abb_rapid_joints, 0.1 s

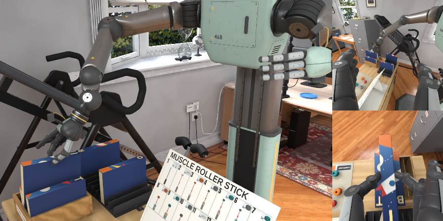R joints 81 39 -114 79 -32 -32 -139, 730 -292 978, 63 -11 -77, -15 -99 2, 23, tips 0 -21 144, 23 87 141, 0 20 145, -23 79 144. L joints -41 56 58 130 -57 52 144, 354 268 1318, 25 -95 -16, -97 -25 -5, 126, tips 0 76 145, 23 -74 147, 0 -74 147, -23 -74 147. Torso joints 913. Base. Camera 1181 652 1485, -69 -65 -33, -68 73 0
T_ROB_R: MoveAbsJ [81.0,38.9,-114.0,79.2,-31.6,-31.6,-139.0], vmax, fine, tool0;
T_ROB_R: g_MoveTo 22.9;
T_ROB_R: Set_thumb [0.0,-20.7,143.9];
T_ROB_R: Set_index [23.0,87.4,141.0];
T_ROB_R: Set_middle [0.0,19.9,145.4];
T_ROB_R: Set_ring [-23.0,78.8,144.4];
T_ROB_L: MoveAbsJ [-40.7,56.0,57.7,130.5,-57.3,52.2,144.0], vmax, fine, tool0;
T_ROB_L: g_MoveTo 126.1;
T_ROB_L: Set_thumb [0.0,75.8,144.9];
T_ROB_L: Set_index [23.0,-74.1,146.5];
T_ROB_L: Set_middle [0.0,-74.1,146.5];
T_ROB_L: Set_ring [-23.0,-74.1,146.5];
Set_torso [913.4];
Set_base [0.0,0.0,0.0];

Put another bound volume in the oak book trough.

T_ROB_R: MoveAbsJ [79.7,38.4,-114.6,78.4,-29.6,-32.0,-139.4], vmax, fine, tool0;
T_ROB_R: g_MoveTo 8.2;
T_ROB_R: Set_thumb [0.0,9.9,128.1];
T_ROB_R: Set_index [23.0,87.4,141.1];
T_ROB_R: Set_middle [0.0,-24.2,118.3];
T_ROB_R: Set_ring [-23.0,79.4,144.1];
T_ROB_L: MoveAbsJ [-40.8,55.9,57.8,130.5,-57.4,52.3,143.9], vmax, fine, tool0;
